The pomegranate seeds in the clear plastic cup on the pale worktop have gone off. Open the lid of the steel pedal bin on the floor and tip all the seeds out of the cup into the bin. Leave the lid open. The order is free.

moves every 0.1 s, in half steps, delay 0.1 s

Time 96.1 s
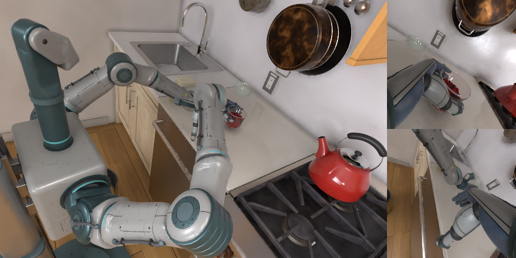C539 R526625407499600500516500599093t515490622i521603619m504605623r487605619l472601598e519589298 L574636460584526452448508415078t513496623i522399620m504408623r488405620l472406602e455591428

L404464529500500500500t504468495i499517503m500508499r500503500l500502501
L401476529500498500500
L399482530
L398486528
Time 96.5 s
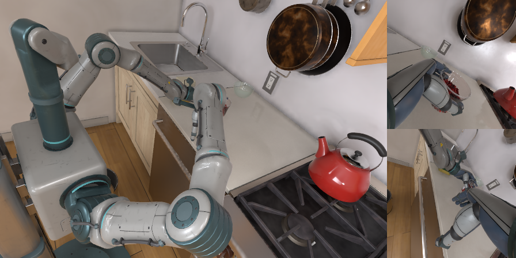C539 R525625407499600500516500599093t515490622i521603619m504605623r487605619l472601598e519589298 L554629465584526453449509414076t512496622i521402621m504409623r488408620l472408603e440578429

L397488529500500500500
L397492529
L398494531498500501500i499516503m501509500r500501500l500501500e423482510
L398496531
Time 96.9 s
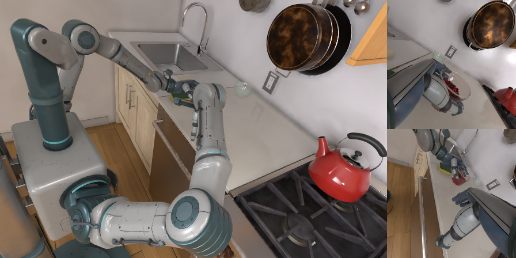C539 R525625407499600500516500599093t515490622i521603619m504605623r487605619l472601598e519589298 L532627472585526453450509414076t513496622i521402620m504409623r488408620l472408603e423572432

L397498529500498500500
L394502528t504466495i499518503m500510499r500502500l500501501
L397506529e473484472
L398510528500500500500e520480450
